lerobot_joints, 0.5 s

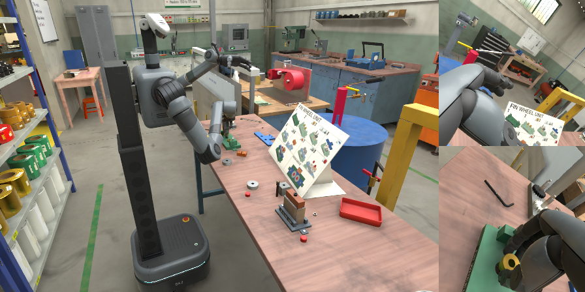R joints 21 21 -47 117 37 -75 -8, 435 62 871, 0 1 -100, 32 95 1, 20, tips 16 28 123, 25 64 125, 6 65 125, -14 42 56. L joints 32 55 -9 113 -83 47 -125, 512 44 1261, -9 -95 -28, -99 11 -6, 96, tips 17 13 122, 29 -106 123, 6 -107 125, -18 -107 121. Torso joints 674. Base. Camera -116 -1242 1485, 32 84 -44, 93 -37 -3
{"right_j1.pos": 20.6, "right_j2.pos": 21.2, "right_j3.pos": -46.7, "right_j4.pos": 117.4, "right_j5.pos": 37.1, "right_j6.pos": -75.0, "right_j7.pos": -8.3, "right_grip.pos": 21, "right_thumb_x.pos": 16.4, "right_thumb_y.pos": 27.8, "right_thumb_z.pos": 123.2, "right_index_x.pos": 25.0, "right_index_y.pos": 63.9, "right_index_z.pos": 124.9, "right_middle_x.pos": 5.6, "right_middle_y.pos": 64.6, "right_middle_z.pos": 124.6, "right_ring_x.pos": -13.5, "right_ring_y.pos": 42.4, "right_ring_z.pos": 56.4, "left_j1.pos": 31.8, "left_j2.pos": 55.1, "left_j3.pos": -9.0, "left_j4.pos": 112.8, "left_j5.pos": -83.0, "left_j6.pos": 46.8, "left_j7.pos": -124.8, "left_grip.pos": 100, "left_thumb_x.pos": 16.8, "left_thumb_y.pos": 12.6, "left_thumb_z.pos": 122.0, "left_index_x.pos": 29.1, "left_index_y.pos": -106.0, "left_index_z.pos": 123.5, "left_middle_x.pos": 5.6, "left_middle_y.pos": -106.9, "left_middle_z.pos": 124.6, "left_ring_x.pos": -18.0, "left_ring_y.pos": -107.0, "left_ring_z.pos": 121.0, "t1.pos": 673.7, "forward.pos": 0.0, "left.pos": 0.0, "turn_left.pos": 0.0}

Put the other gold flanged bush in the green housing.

{"right_j1.pos": 19.6, "right_j2.pos": 21.4, "right_j3.pos": -47.5, "right_j4.pos": 115.6, "right_j5.pos": 36.5, "right_j6.pos": -72.5, "right_j7.pos": -9.5, "right_grip.pos": 5, "right_thumb_x.pos": 19.3, "right_thumb_y.pos": 48.8, "right_thumb_z.pos": 116.3, "right_index_x.pos": 24.0, "right_index_y.pos": 51.0, "right_index_z.pos": 120.8, "right_middle_x.pos": 5.6, "right_middle_y.pos": 53.8, "right_middle_z.pos": 120.5, "right_ring_x.pos": -13.4, "right_ring_y.pos": 42.1, "right_ring_z.pos": 56.6, "left_j1.pos": 31.9, "left_j2.pos": 55.1, "left_j3.pos": -9.0, "left_j4.pos": 112.8, "left_j5.pos": -83.1, "left_j6.pos": 46.8, "left_j7.pos": -124.8, "left_grip.pos": 100, "left_thumb_x.pos": 16.8, "left_thumb_y.pos": 12.6, "left_thumb_z.pos": 122.0, "left_index_x.pos": 29.1, "left_index_y.pos": -105.9, "left_index_z.pos": 123.5, "left_middle_x.pos": 5.6, "left_middle_y.pos": -106.9, "left_middle_z.pos": 124.6, "left_ring_x.pos": -18.0, "left_ring_y.pos": -107.0, "left_ring_z.pos": 121.0, "t1.pos": 673.7, "forward.pos": 0.0, "left.pos": 0.0, "turn_left.pos": 0.0}
